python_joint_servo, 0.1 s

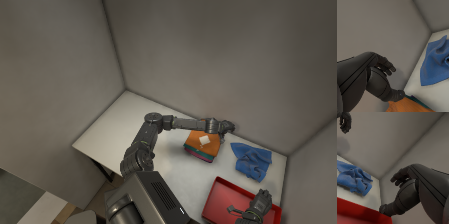R joints 39 28 -56 117 7 -59 45, 535 5 212, 44 23 -87, 77 40 50, 55, tips 12 6 104, 18 73 106, 3 73 105, -10 73 102, -23 75 92. L joints 36 59 -39 101 29 -56 50, 599 362 177, 25 5 -97, -95 -18 -26, 44, tips 12 -11 104, 18 -68 105, 3 -68 105, -10 -69 102, -23 -70 92. Torso joints 780. Base. Camera 112 -64 1069, 18 60 -78, 95 -30 -1
right.servo_j([0.680, 0.493, -0.977, 2.051, 0.115, -1.037, 0.789])
right.gripper.move(0.055)
right.move_thumb(0.012, 0.006, 0.104)
right.move_index(0.018, 0.073, 0.106)
right.move_middle(0.003, 0.073, 0.105)
right.move_ring(-0.010, 0.073, 0.102)
right.move_little(-0.023, 0.075, 0.092)
left.servo_j([0.624, 1.032, -0.689, 1.756, 0.503, -0.986, 0.867])
left.gripper.move(0.044)
left.move_thumb(0.012, -0.011, 0.104)
left.move_index(0.018, -0.068, 0.105)
left.move_middle(0.003, -0.068, 0.105)
left.move_ring(-0.010, -0.069, 0.102)
left.move_little(-0.023, -0.070, 0.092)
torso.move(0.780)
base.move(0.000, 0.000, 0.000)

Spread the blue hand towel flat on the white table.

right.servo_j([0.681, 0.490, -0.978, 2.049, 0.113, -1.040, 0.789])
right.move_index(0.018, 0.073, 0.105)
right.move_ring(-0.010, 0.074, 0.102)
left.servo_j([0.622, 1.034, -0.688, 1.754, 0.505, -0.981, 0.867])
left.move_thumb(0.013, -0.011, 0.104)
left.move_middle(0.003, -0.067, 0.105)
left.move_ring(-0.011, -0.070, 0.102)
left.move_little(-0.023, -0.071, 0.092)
base.move(-0.003, -0.002, -0.043)
